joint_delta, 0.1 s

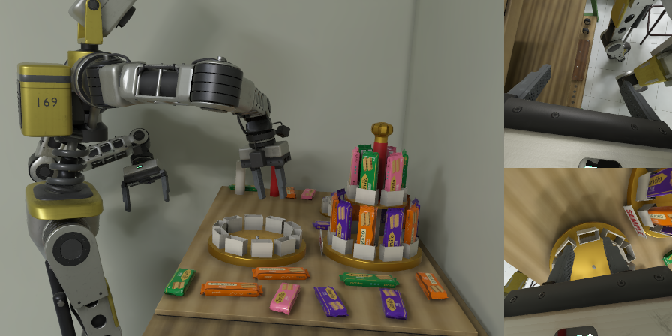R joints 98 66 -110 121 -107 75 20, 413 -288 972, 22 -9 -97, 58 -79 20, 46. L joints -25 7 1 134 48 -105 71, 211 113 858, -5 -62 -78, -82 47 -32, 110. Torso joints 469. Base. Camera -166 -1388 1292, 42 88 -20, 91 -42 4

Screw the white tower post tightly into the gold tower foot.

R485453502474508492471500 B500500500
